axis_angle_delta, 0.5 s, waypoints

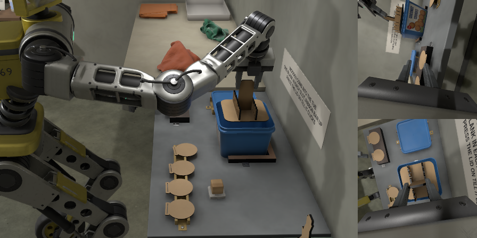R 588 -133 220, 7 34 -94, 98 -20 0, 42. L 359 115 52, 88 -46 -14, -13 6 -99, 31. Base. Camera 176 -1055 716, 19 83 -53, 98 -22 0

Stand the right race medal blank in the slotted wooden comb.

right position: -0.1 -0.2 -6.8; rotation: 0.30 -0.03 -0.95 0.1; gripper: 3.2
left position: 1.2 -0.7 -1.8; rotation: -0.46 -0.89 -0.01 0.5
base: 0.0 0.0 0.0
